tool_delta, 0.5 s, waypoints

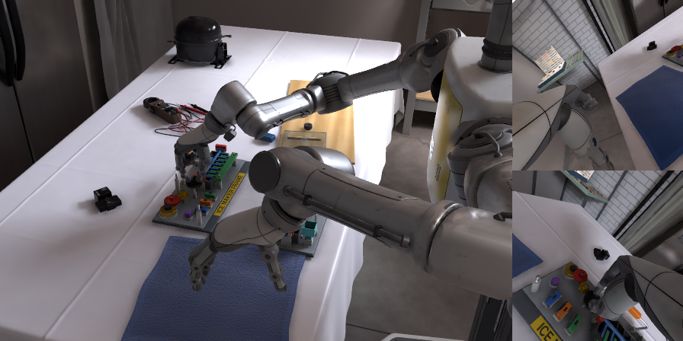R -163 800 1211, 1 100 0, -100 1 4, 2, tips 17 38 134, 17 65 135, 7 49 68, -11 46 61. L -28 619 659, 0 100 0, 99 0 -15, 104, tips 9 10 133, 25 -112 135, 6 -113 135, -11 -113 131. Base. Camera 875, 0 54 84, 100 1 0

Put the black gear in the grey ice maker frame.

R500500509500500500498t501508498i501494498m500500500r500500500 L500500500 B500500500
